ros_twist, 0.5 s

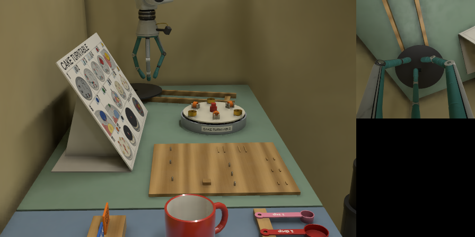R 467 -648 80, 0 0 -100, 98 17 0, 33, tips 0 -22 200, 20 12 199, -19 12 200. Base. Camera 928 748 459, -36 -87 -35, -92 38 -1

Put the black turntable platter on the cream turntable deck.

twist: {linear: {x: 0.001, y: -0.004, z: -0.002}, angular: {x: 0.00, y: 0.00, z: 0.00}}
gripper: {position: 0.032}
thumb: {thumb_x: 0.000, thumb_y: 0.000, thumb_z: 0.000}
index: {index_x: 0.000, index_y: 0.000, index_z: 0.000}
middle: {middle_x: 0.000, middle_y: 0.000, middle_z: 0.000}
cmd_vel: {linear: {x: 0.000, y: -0.001}, angular: {z: 0.000}}
